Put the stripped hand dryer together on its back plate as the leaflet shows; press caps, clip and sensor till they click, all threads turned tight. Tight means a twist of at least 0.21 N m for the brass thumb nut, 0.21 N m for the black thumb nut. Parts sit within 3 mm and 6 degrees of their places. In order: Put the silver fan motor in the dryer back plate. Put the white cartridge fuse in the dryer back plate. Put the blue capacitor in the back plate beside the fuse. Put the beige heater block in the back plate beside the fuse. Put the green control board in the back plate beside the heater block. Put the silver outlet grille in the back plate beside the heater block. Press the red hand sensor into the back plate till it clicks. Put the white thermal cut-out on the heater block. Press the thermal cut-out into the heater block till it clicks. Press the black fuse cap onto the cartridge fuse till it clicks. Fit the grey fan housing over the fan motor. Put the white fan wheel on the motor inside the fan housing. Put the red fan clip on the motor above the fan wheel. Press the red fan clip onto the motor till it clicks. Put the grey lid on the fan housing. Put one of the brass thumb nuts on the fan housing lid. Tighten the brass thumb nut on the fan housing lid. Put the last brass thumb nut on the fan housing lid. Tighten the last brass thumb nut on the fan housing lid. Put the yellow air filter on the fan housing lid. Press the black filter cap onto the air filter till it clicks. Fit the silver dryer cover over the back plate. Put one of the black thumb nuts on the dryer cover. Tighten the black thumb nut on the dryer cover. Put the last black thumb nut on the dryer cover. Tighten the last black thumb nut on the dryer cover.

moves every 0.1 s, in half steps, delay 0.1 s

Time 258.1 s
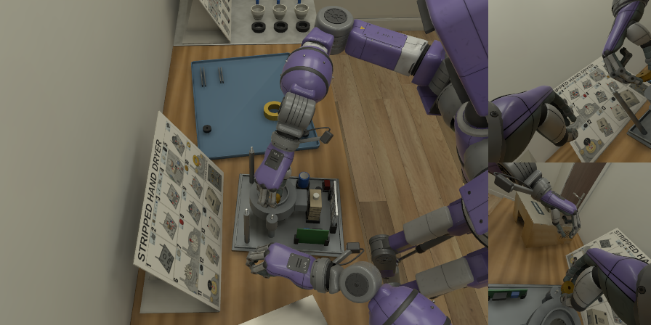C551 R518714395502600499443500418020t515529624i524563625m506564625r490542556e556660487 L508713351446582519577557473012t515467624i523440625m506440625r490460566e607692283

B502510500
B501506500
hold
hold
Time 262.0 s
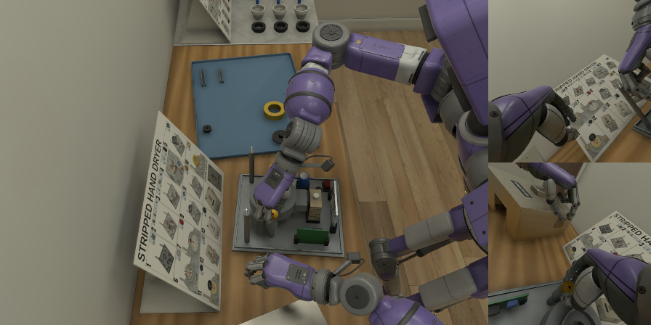C551 R517727393501600499424500436018t515530624i524563625m506564625r490543556e555668482 L507713346446582519577557473012t515467624i523440625m506440625r490460566e606692278

R499500498499558503500
R499500498500534500500t503525491i497487496m500489496
Rt503523491i497488496
R500500500500502500500t503522492i497489496m500490496
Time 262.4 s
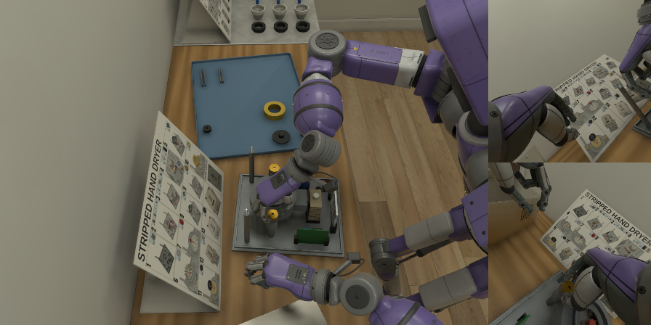C551 R517727393499600499404499472018t515530624i525562625m505564625r490543556e552669475 L507713346446582519577557473012t515467624i523440625m506440625r490460566e606692278

R500500500t503521493i498490497m500491497
Rt503514496i499493498m501494498r500500499
Rt502510498i499495499m500496499
Rt500504499i499498499m500498499r499500500
Rt499500500i499500500m499500500r500500501
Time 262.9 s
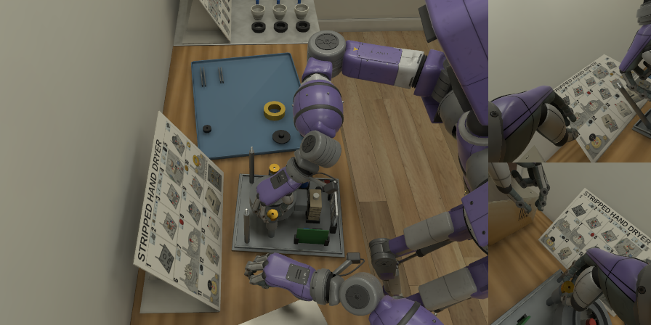C551 R517727393499600499404499473020t515529624i524563626m506565625r490543555e552669475 L507713346446582519577558473012t515467624i523440625m506440625r490460566e606692278

Rt500499500i500501500m500501500
Rt500499500i500502500m500502500
Rt500498500i500502500m500502500
Rt500495500i500507500m500505500r500499501
Ri500506500m500504500r500498505
Rt501497500r500497506
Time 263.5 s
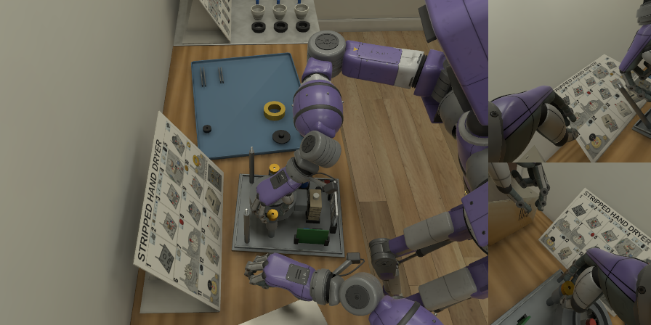C551 R517727393499600499404499473030t514524624i524568626m506569626r490543557e552669475 L507713346446582519577557473012t515467624i523440625m506440625r490460566e606692278

Rm501501500r500498506
Rr500499505
hold
hold
